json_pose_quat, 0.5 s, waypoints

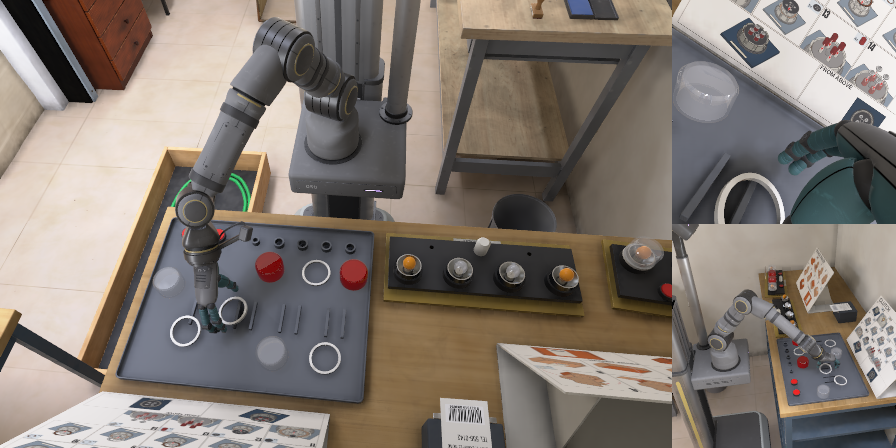R 547 -156 917, 1 22 -98, 99 -12 -2, 72, tips 12 -3 105, 20 81 106, 6 81 105. Base. Camera 871 110 1735, -55 -8 -83, -10 99 -3
{"arm": {"position": [0.547, -0.156, 0.917], "rotation": [0.079, -0.745, -0.658, -0.077], "gripper": 0.072, "thumb": [0.012, -0.003, 0.105], "index": [0.020, 0.081, 0.106], "middle": [0.006, 0.081, 0.105]}, "base": [0.000, 0.000, 0.000]}

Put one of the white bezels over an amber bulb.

{"arm": {"position": [0.547, -0.152, 0.900]}}
